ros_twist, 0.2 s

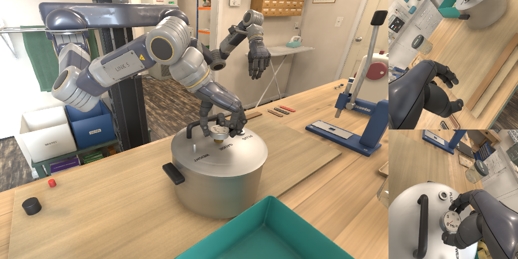R 637 15 192, -1 -1 -100, 46 89 -1, 46, tips 15 16 125, 24 77 125, 6 77 125, -10 40 65, -21 39 59. L 362 432 206, -1 0 -100, -91 41 1, 31, tips 15 -24 124, 24 -70 126, 6 -70 126, -10 -40 66, -21 -39 60. Base. Camera 966 -279 450, -72 48 -50, 55 83 0

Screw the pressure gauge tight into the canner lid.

right_twist: {linear: {x: -0.001, y: 0.000, z: 0.001}, angular: {x: 0.00, y: -0.02, z: 1.21}}
right_gripper: {position: 0.038}
right_thumb: {thumb_x: -0.002, thumb_y: -0.013, thumb_z: 0.000}
right_index: {index_x: 0.000, index_y: -0.010, index_z: 0.000}
right_middle: {middle_x: 0.000, middle_y: -0.013, middle_z: 0.000}
right_ring: {ring_x: 0.000, ring_y: 0.000, ring_z: 0.000}
right_little: {little_x: 0.000, little_y: 0.000, little_z: 0.000}
left_twist: {linear: {x: 0.000, y: 0.000, z: 0.000}, angular: {x: 0.00, y: 0.00, z: 0.00}}
left_gripper: {position: 0.032}
left_thumb: {thumb_x: 0.000, thumb_y: 0.000, thumb_z: 0.000}
left_index: {index_x: 0.000, index_y: 0.000, index_z: 0.000}
left_middle: {middle_x: 0.000, middle_y: 0.000, middle_z: 0.000}
left_ring: {ring_x: 0.000, ring_y: 0.000, ring_z: 0.000}
left_little: {little_x: 0.000, little_y: 0.000, little_z: 0.000}
cmd_vel: {linear: {x: 0.000, y: 0.000}, angular: {z: 0.00}}
